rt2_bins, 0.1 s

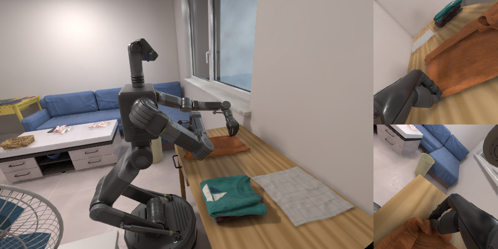R 314 178 778, 0 -2 -100, 0 100 -2, 0, tips 17 38 125, 23 50 126, 9 51 127, -13 47 122, -28 49 109. L 607 119 776, 0 -5 -100, -5 100 -5, 0, tips 14 -38 126, 22 -50 126, 5 -47 125, -13 -47 122, -28 -49 109. Base. Camera 61 -916 1362, 19 90 -39, 97 -23 -7

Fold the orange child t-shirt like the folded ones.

0 128 129 130 128 128 128 254 128 128 128 128 128 128 128 128 128 128 128 128 128 128 128 128 128 129 128 128 128 255 128 128 128 128 128 128 128 128 128 128 128 128 128 128 128 128 128 128
